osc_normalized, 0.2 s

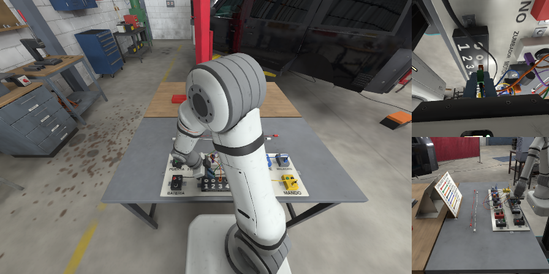R 341 122 946, 0 -55 -84, 100 0 0, 13. Base. Head 0 46. Camera 4 150 1561, 70 0 -72, 0 -100 0

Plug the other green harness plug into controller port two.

[0.000, 0.000, -0.027, 0.000, 0.000, 0.000, 1.00, 0.000, 0.000, 0.000, 0.000, 0.000]
